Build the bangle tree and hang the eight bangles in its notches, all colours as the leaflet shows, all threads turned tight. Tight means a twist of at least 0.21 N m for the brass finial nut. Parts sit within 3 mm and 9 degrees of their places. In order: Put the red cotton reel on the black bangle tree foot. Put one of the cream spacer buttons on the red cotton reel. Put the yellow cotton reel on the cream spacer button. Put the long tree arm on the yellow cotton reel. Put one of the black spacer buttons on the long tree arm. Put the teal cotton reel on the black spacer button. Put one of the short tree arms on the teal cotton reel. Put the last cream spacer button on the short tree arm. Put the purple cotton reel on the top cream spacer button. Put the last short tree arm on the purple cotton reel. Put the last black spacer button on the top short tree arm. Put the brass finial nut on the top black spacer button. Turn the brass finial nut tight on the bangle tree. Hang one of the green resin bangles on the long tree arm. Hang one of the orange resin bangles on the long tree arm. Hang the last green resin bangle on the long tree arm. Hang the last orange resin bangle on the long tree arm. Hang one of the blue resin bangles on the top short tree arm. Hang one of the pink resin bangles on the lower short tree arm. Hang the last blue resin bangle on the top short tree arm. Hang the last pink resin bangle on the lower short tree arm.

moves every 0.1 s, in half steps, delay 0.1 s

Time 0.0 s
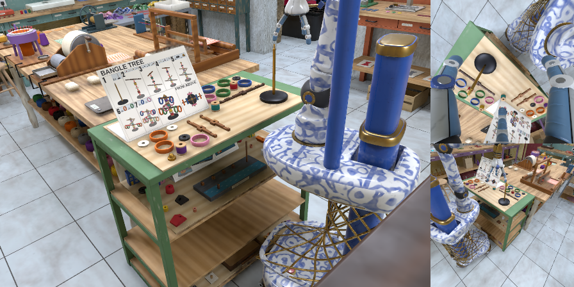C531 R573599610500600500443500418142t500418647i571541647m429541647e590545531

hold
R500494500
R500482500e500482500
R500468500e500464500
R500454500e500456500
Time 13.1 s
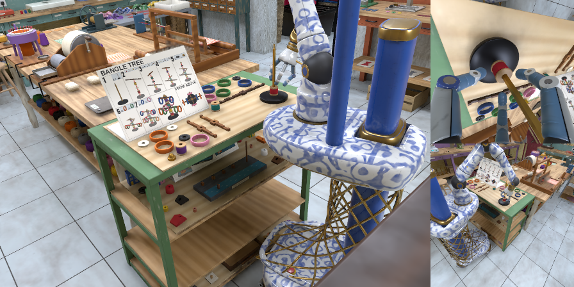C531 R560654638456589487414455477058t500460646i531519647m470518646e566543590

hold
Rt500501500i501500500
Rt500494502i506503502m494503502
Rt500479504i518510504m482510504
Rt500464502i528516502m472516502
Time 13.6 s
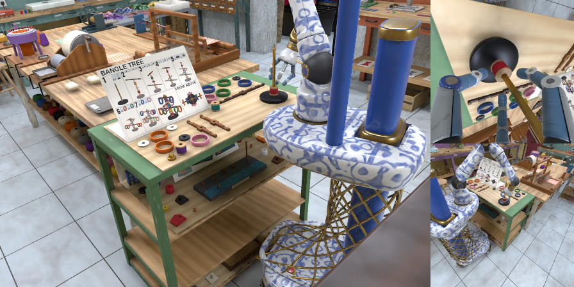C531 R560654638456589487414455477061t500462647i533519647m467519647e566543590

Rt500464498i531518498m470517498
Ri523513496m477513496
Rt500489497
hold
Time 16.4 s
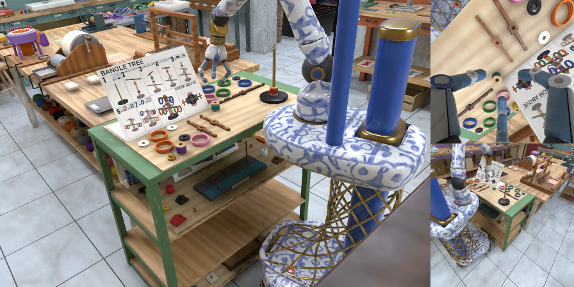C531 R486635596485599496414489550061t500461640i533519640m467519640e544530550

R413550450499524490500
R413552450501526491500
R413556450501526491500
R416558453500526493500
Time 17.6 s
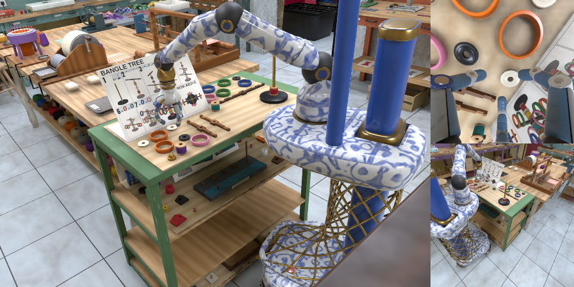C531 R445665573501600500442500581061t500462640i533519640m467519640e507562540

hold
hold
R499516504500502500500
R497530508499502502500
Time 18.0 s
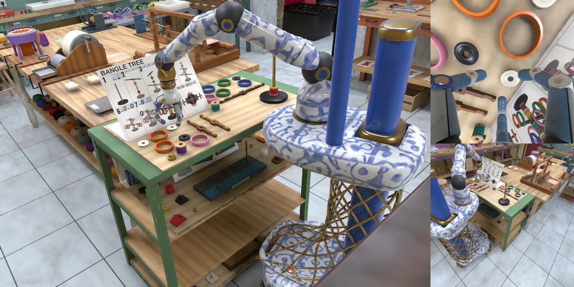C531 R445665573500600500442500581061t500462640i533519640m467519640e507561540

R496534507
R498530503e488520500
R500524500500500500500
R501518498
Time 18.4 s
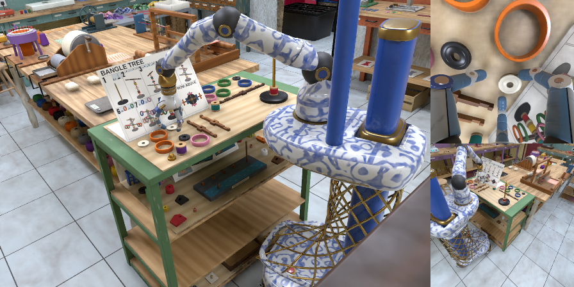C531 R444672574500600500442500582061t500462640i533519640m467519640e504565541

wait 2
R500500500
hold
Rt500502498i497498497m503499497
R500504500t500507494i492496493m508496493
R500508500t500511493i490494493m510494493
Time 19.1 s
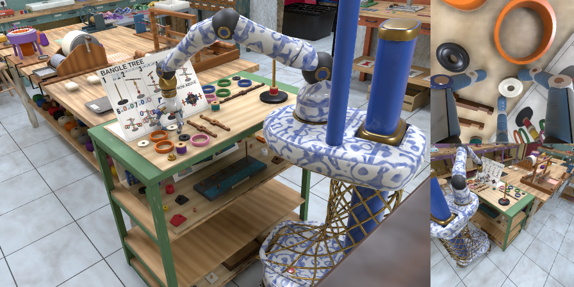C531 R444674574500600500443500582059t500462639i533519639m467518639e504567541

R500508500t500509495i492495496m508495496
R502508501i502501501m498502501
R502508501t500503499i502503501
R500508500t500493504i498501498m502501498
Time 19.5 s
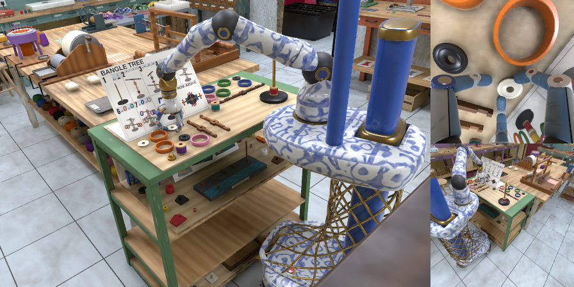C531 R444675574500600500443500582043t500473633i528514634m473514634e503567541

Rt500495503i493497496m506498496
Rt500499501i490495494m510496495
Rt500502500i490495495m510495495
Rm510496496
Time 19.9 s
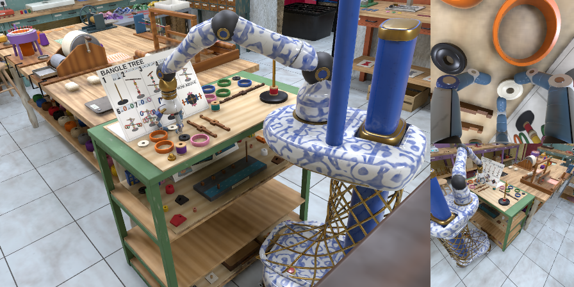C531 R444676574500600500442500582044t500471634i527513632m472514632e503568542

hold
Rt500501501
hold
Rt500500501
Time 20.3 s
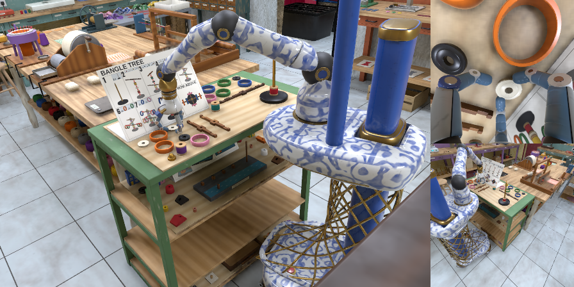C531 R444676574500600500442500582042t500473633i527511632m472512632e503568542

hold
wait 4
R505476503500504500500
R512448508500510500500
R533428519500518500500
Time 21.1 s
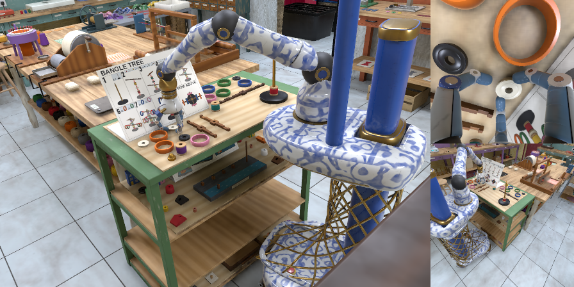C531 R444674574500600500443500582042t500473634i527511632m472512632e504567541

R554422530500524500500
R567424536500528500500
R575428539499530497500
R577432543499530497500
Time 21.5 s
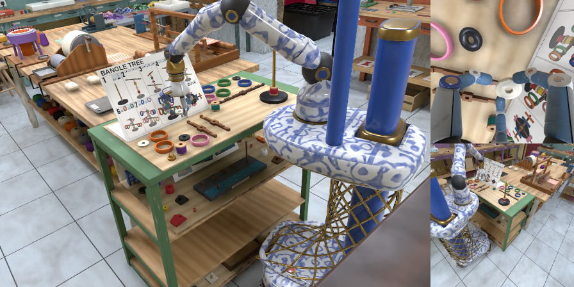C531 R455658580499600500458500591042t500473634i527511632m472512632e513553541

R579434544499530497500
R579438544499528497500
R580438545499528497500e550458499
R583438545501530498500
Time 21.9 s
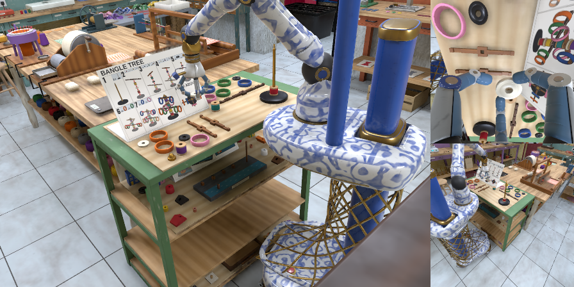C531 R471644589499600500479500598042t500473634i527511632m472512632e525541542

R583440545501530498500
R582442546499530497500
R582442546499530497500
R582444546499530497500
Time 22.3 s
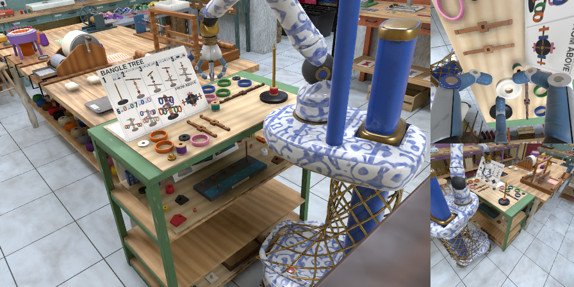C531 R489631599499600500501500600042t500473634i527511632m472512632e537533543

R584444547499530497500
R584444547499530497500
R585444546501530498500
R587446547501530498500
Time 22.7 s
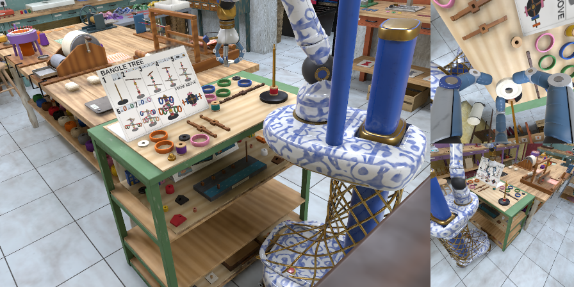C531 R507619608499600499523501597042t500473634i527511632m473512632e549528545

R587448550499530497500
R584448550499528497500
R585448548501528498500
R588450548501530498500
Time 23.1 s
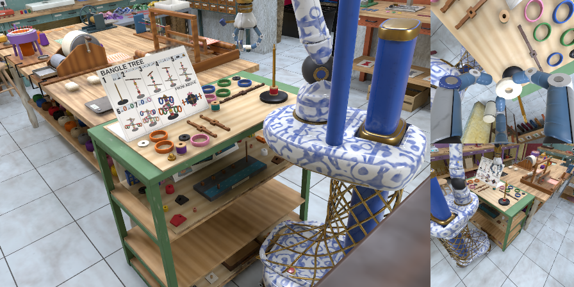C531 R525608618499600500544501590042t500473634i527511632m473512632e558525546

R587452550499530497500e500502512
R585456548499530497500e488506518
R580462545501528498500
R564484534501520498500
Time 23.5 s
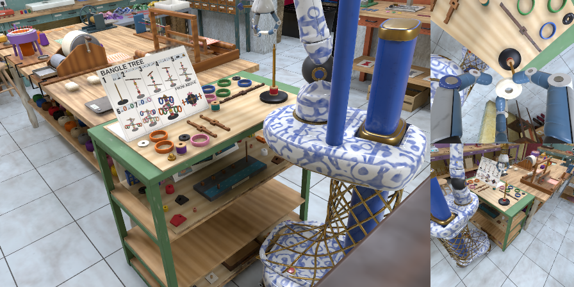C531 R544597628499600500563501578042t500473634i527511632m473512632e560525549

R538504522500512500500
R515510510
hold
R500500500501500498500
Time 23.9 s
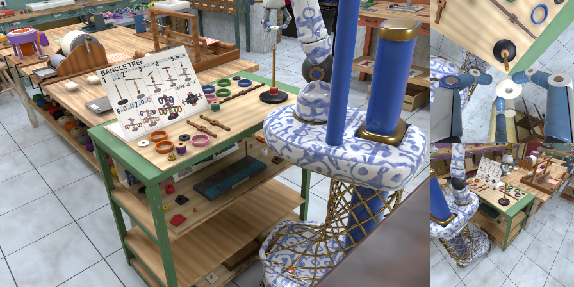C531 R554596633499600500571501571042t500473634i527511632m473512632e558526553

hold
hold
hold
hold
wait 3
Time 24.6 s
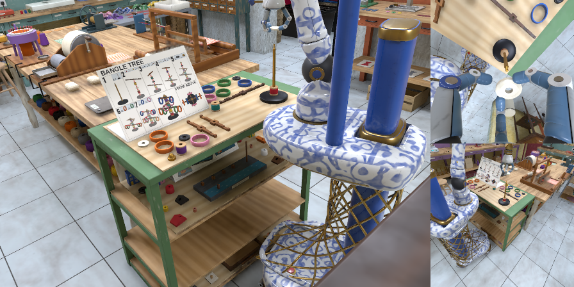C531 R554596633500600500571500571042t500473634i527511632m473512632e558526553

R500526500
R497554501501500498500
R496568502501500496500
R497566501502500497500
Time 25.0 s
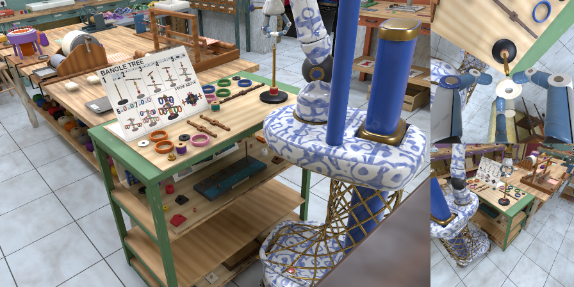C531 R554604634501600500571499571042t500473634i527511632m473512632e557527553

R499554502
R500538500
R500532500
R501534498502500497500
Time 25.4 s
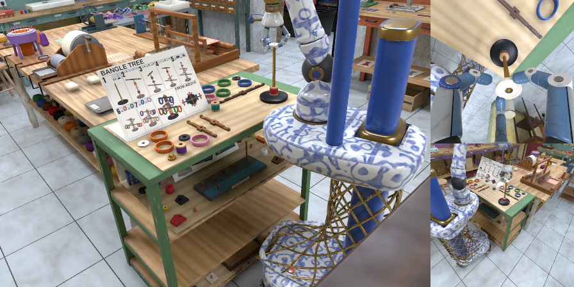C531 R553615634502600501571498571042t500473634i527511632m473512632e553528555

R501540498512500489500
R500546500520500480500
R499550497525500476500e460508469
R500554500527500473500e447516468
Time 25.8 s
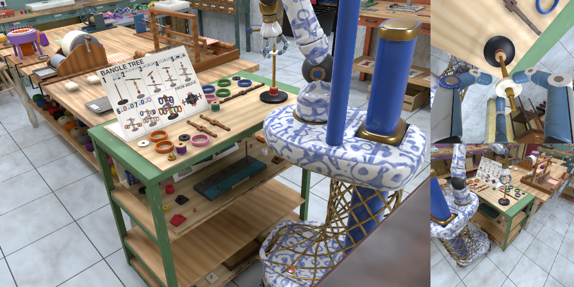C531 R554624634512599511570484570042t500473634i528511632m473512632e549529554

R501552498527500473500e436524470
R501554498528500475500
R501560498521500483500
R503568499512500489500
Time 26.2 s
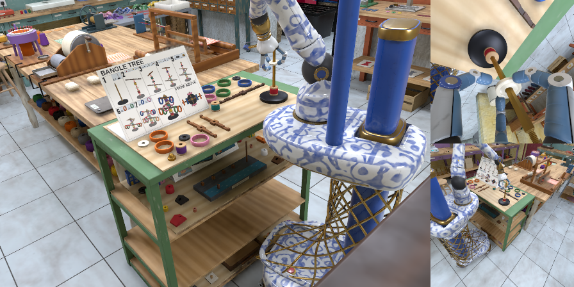C531 R554636635530591529564459565042t500473634i528511632m473511632e536534548

R503574499
R503578499
R503576499
R504570498
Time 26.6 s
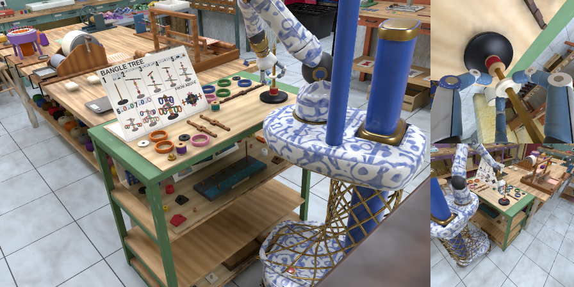C531 R554652635533589532562454563041t500473634i528510631m473511632e526542553

R504554498
R501532498
R501514498
hold
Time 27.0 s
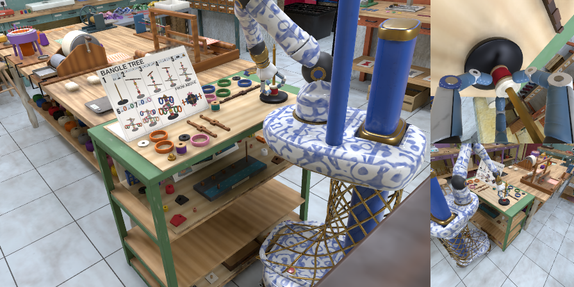C531 R554662635533589532562454563041t500473634i528510631m474511632e522548559

R503502499
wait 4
Ri492498498m507499498
Rt500495503i497501503m502502503
Rt500492504i504505507m495506507
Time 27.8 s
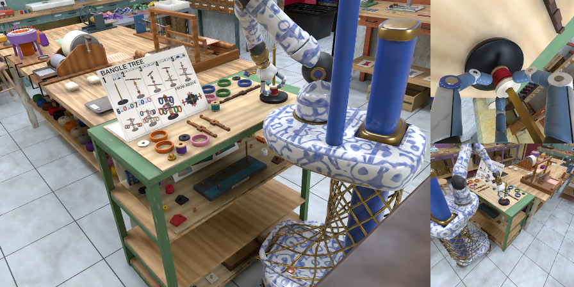C531 R554662635533589532562454563042t500473634i529510631m474511632e522548560

Rt500490505i506507508m493508508
Rt500492504i505507506m493507506
Rt500497501i502506503m496503502
Rt500498501i500503500
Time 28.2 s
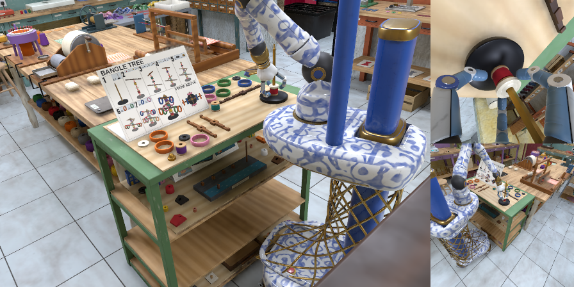C531 R555663635533589532563454563059t500462640i534517640m468518640e522548560

Ri499501500
Rt500501500
Rt500501499
hold
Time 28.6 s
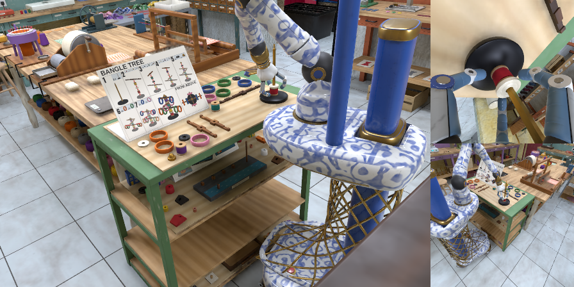C531 R555663635533589532563454563062t500461641i534519640m466519640e522548560

hold
R500496500
R500492500
R500482500
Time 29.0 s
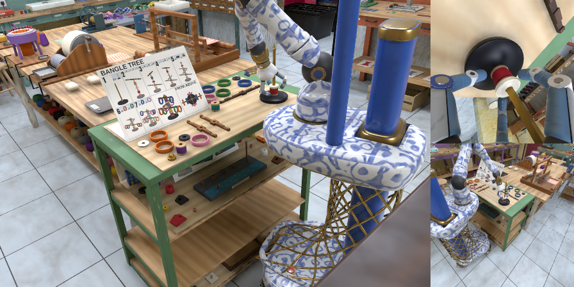C531 R554662635533589532563454563061t500462640i534519640m466519640e522548560

R500470500
R500472500
R500486500
hold
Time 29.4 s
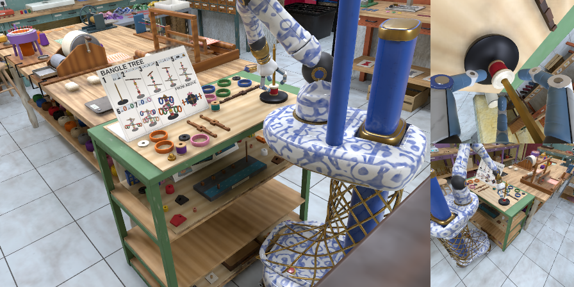C531 R555657635532589532563454563061t500462640i534519640m466519640e524545557

hold
Rt500497502i502501501m499501501
Rt500488506i510506505m490506506
Rt500472508i523513508m481511508
Rt500465505i530517505m472516506
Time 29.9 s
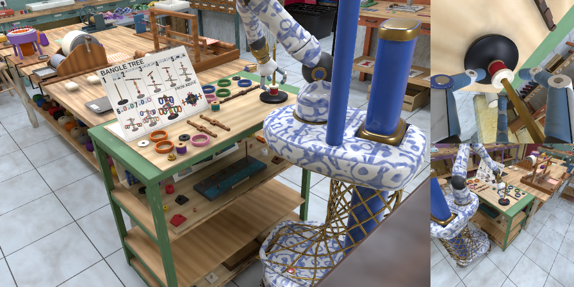C531 R554657635533589532563454563069t500457643i537521642m463521642e524545557

Rt500471501i526515501m476514502
Rt500484498i516509498m482511498
hold
Rt500498499
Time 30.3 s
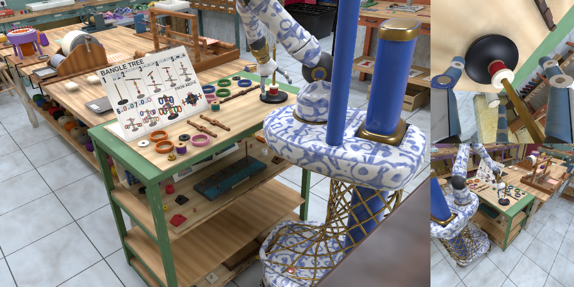C531 R554657635533589532563454563141t500420647i569539647m433538648e524545557

hold
hold
R482490484t500509500i495497500m505497500
R467480467500498500500t500513500i490495500m510494500
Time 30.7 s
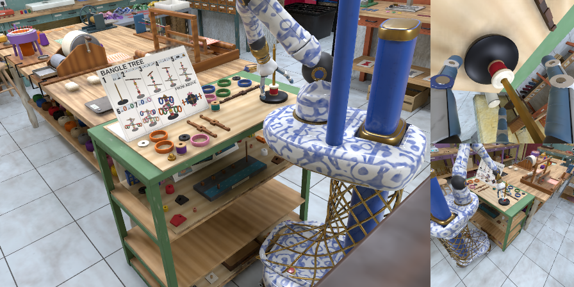C531 R554657635533589532563454563142t500418646i571541647m430541647e524545557

R460476459496488499500t500512500i490495500m510494500
R460478462490478501500t500508500i491495500m509494500
R458478466487470501500t500506500i491494500m509494500
R452476467486466503500t500505500i491494500m510494500
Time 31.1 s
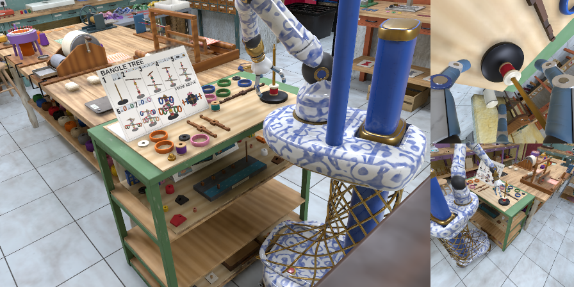C531 R546652627529590532557457570120t500432647i559534647m441534647e526541547

R449476476486466503500t500505500i491495500m510495500
R445478486486464503500t500506500i490495500m510495500
R444480502489464502500t500507500i490495500m510495500
R444484516491466503500t500508500i490494500m510494500
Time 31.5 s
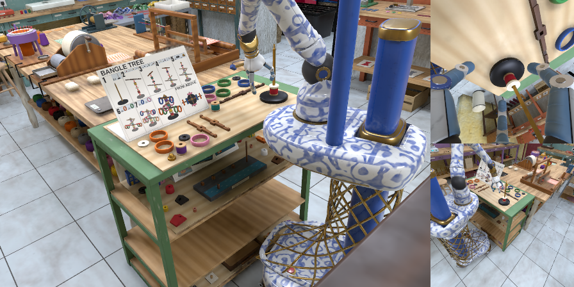C531 R535648622520594529537465586098t500439647i548528647m453527647e534535544

R447490530491464503500t500508500i490494500m510494500
R453496539490464505500t500508500i490494500m509494500
R459500545491464506500t500508500i495497500m505497500
R460502550494464506500t500511500i496498500m503498500
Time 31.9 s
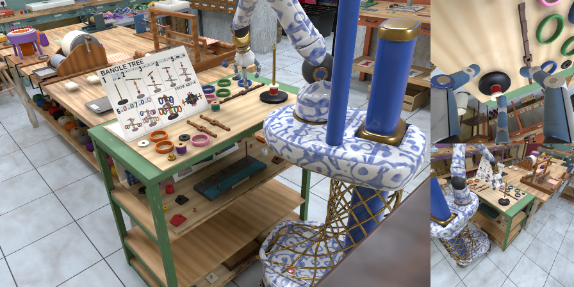C531 R524645627511596526513472595073t500449647i536521647m465520647e537534551

R461504549496464507500t500504500
R463504550496462507500t500503499i493496498m507496498
R465506551497462508500t500502500i499499500m501500500
R462506551498462506500t500505500
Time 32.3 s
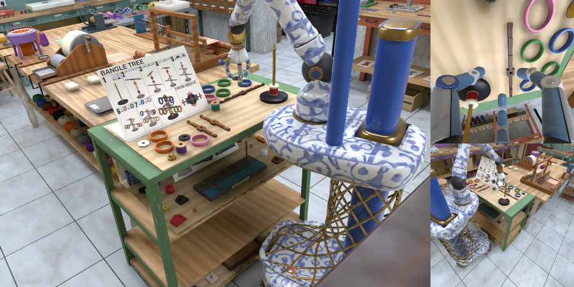C531 R515646638501597523487477596061t500457647i531518647m469518647e537537562

R461508549500464507500t500505500
R459508548500464507500i496498499m504498499
R459508545500462507500i501501500m499500500
R457510544502462508500i501501500
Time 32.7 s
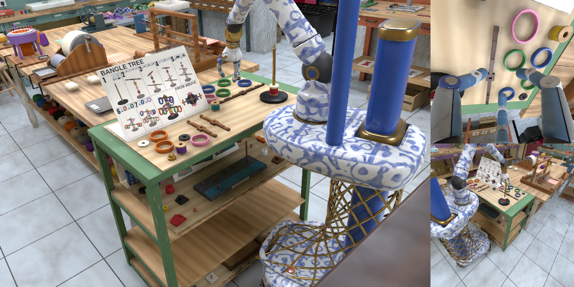C531 R506648648491597521462477590056t500463646i531518647m469518647e538542573

R453510539503464509500
R450510537503464509500
R448510533505464510500
R446510527506464509500
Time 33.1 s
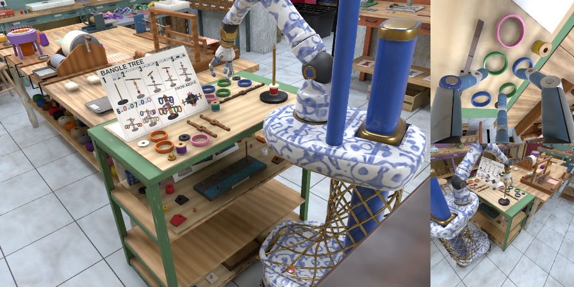C531 R495650657480596518440474576057t500463646i531518647m468518647e539548583

R444508521506464509500
R440510516508464510500
R440510511510464511500
R440510504510466511500
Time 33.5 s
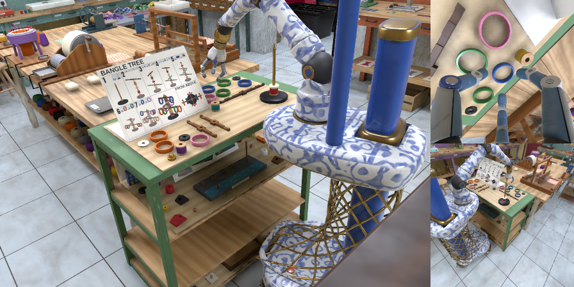C531 R483652662470594515424467555058t500463646i532518647m468518647e539555591

R440510497511466509500
R442514491511466509500
R456522491509474508500
R474528493507482507500
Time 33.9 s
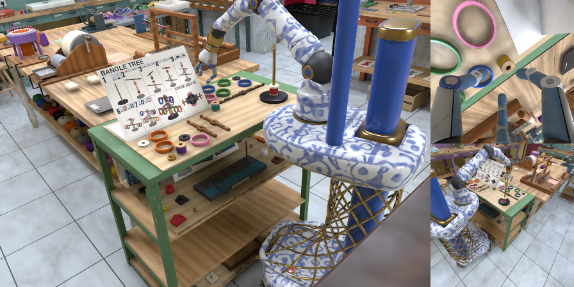C531 R470654662460591512415459531058t500463646i532518647m468518647e538561595

R489518495
hold
hold
hold
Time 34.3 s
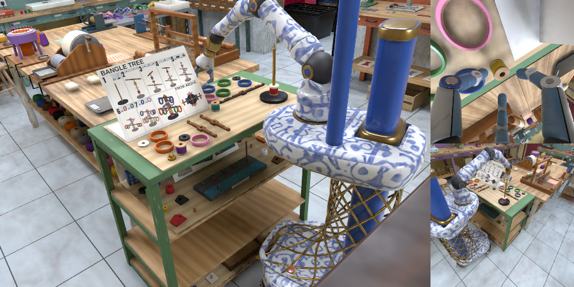C531 R466658661457589512414455523058t500463646i532518647m468518647e538564597

R499516502
R498532503499498502500
R498540503
R501538503
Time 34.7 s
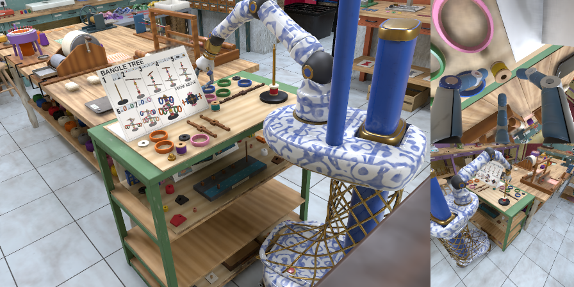C531 R466661661456589511414455523058t500463646i532518647m468518647e538566598

R500528500
R500520500
R500510500
hold
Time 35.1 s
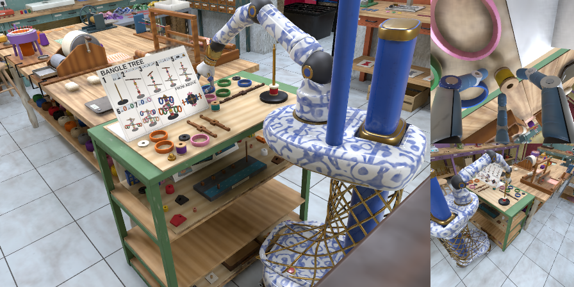C531 R466668661456589511414455522058t500463646i532518647m468518647e537570600

hold
hold
Ri496498501m504498501
hold
Ri496497500m504498500
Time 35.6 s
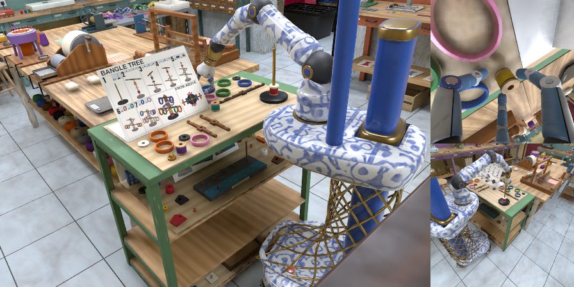C531 R466668661456589511414455522055t500463646i530518647m469518647e537570601

Ri495497499m505497499
Ri495497499m505497499
Rm505497499
Ri496498500m505498500
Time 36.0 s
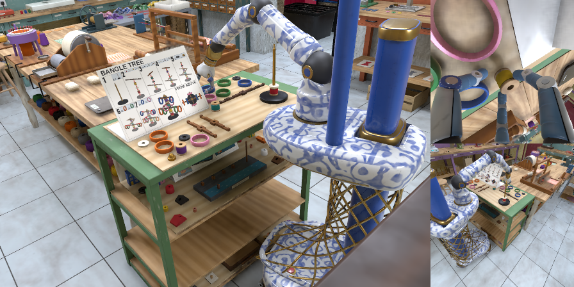C531 R466668661456589511414455522049t500463646i526515647m474515647e537570601

Ri496498500
Ri495499500m506499500
Ri494499499m507499499
Ri492499498m509499497
Rm509499498
R500496500
R503474499
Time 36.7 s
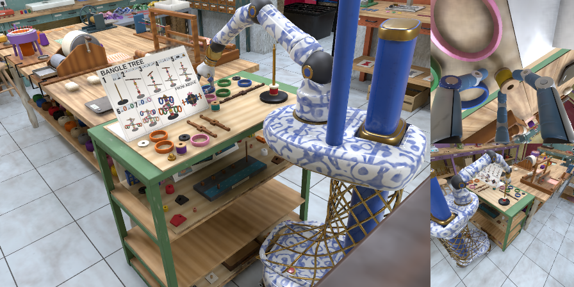C531 R466668661456589511414454522047t500463646i526514648m475514648e537570601

R509448497500496500500
R532426492501492498500e523446479
R553416489501488498500e537436476
R568416484498486499500
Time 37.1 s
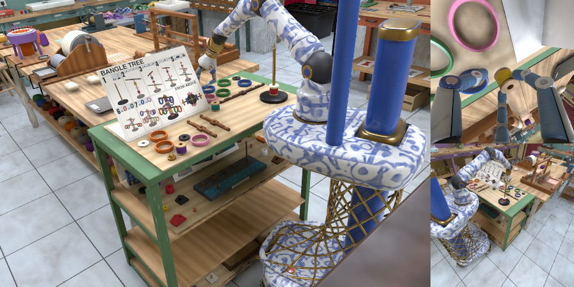C531 R470656660456589510413455519047t500463646i526514648m475514648e540563598

R575422484498486499500
R579428482499486497500
R581430481499486497500
R581432481498486499500
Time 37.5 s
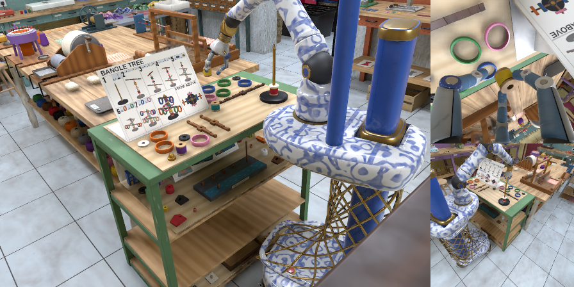C531 R486640656456590506411455510047t500463646i526514648m475514648e552549592

R584432481498486499500
R584434481498486499500
R584436481498486499500
R587438480498486499500
